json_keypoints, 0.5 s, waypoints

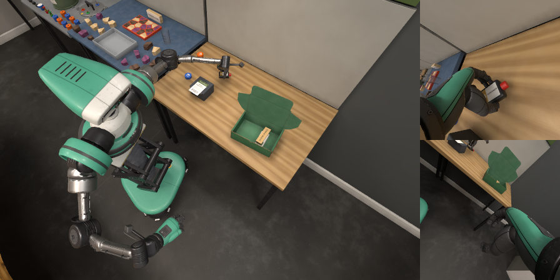R 487 -307 151, 6 13 -99, 34 93 15, 47, tips 15 16 125, 23 78 125, 6 78 125, -10 40 66, -21 39 60. L 366 703 53, -9 -2 -100, 32 -95 -1, 45, tips 15 -17 124, 23 -77 125, 6 -77 125, -10 -40 62, -21 -39 56. Base. Camera 706 -351 1124, -20 44 -88, 93 35 -4
{"right": {"points": [479.7, -323.3, 269.9, 475.9, -338.2, 146.2, 498.4, -276.0, 156.1], "thumb": [14.9, 15.8, 124.7], "index": [23.5, 77.6, 125.3], "middle": [6.2, 77.8, 125.2], "ring": [-9.6, 39.9, 65.7], "little": [-21.2, 39.0, 59.6]}, "left": {"points": [377.3, 704.8, 172.8, 376.5, 671.7, 52.9, 355.4, 733.4, 53.8], "thumb": [15.3, -16.6, 124.2], "index": [23.5, -76.8, 125.4], "middle": [6.1, -76.9, 125.0], "ring": [-9.7, -40.0, 62.2], "little": [-20.7, -39.0, 56.4]}, "base": [0.0, 0.0, 0.000]}

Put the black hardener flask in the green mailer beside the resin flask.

{"right": {"points": [479.8, -323.1, 270.1, 475.5, -338.8, 146.4, 498.3, -275.5, 156.3], "thumb": [14.7, 15.8, 124.7], "middle": [6.1, 76.8, 125.2], "ring": [-9.8, 40.2, 65.7], "little": [-21.0, 39.0, 59.7]}, "left": {"points": [393.5, 644.9, 241.0, 385.3, 619.1, 121.4, 379.3, 669.6, 121.7], "thumb": [16.2, -31.0, 121.4], "index": [22.6, -67.7, 123.6], "middle": [6.0, -68.8, 123.1], "ring": [-9.6, -40.9, 57.5], "little": [-21.0, -40.3, 52.3]}, "base": [0.2, 0.0, 0.000]}
